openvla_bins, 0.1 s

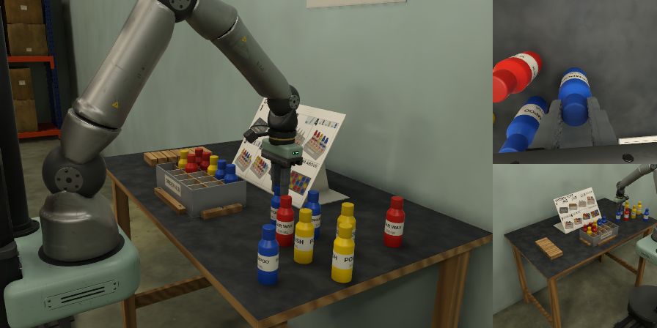R 84 62 1100, -1 96 28, -52 -25 82, 26. Base. Camera 482, 1 -96 -28

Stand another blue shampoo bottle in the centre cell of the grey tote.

128 124 127 128 128 128 0 128 128 128
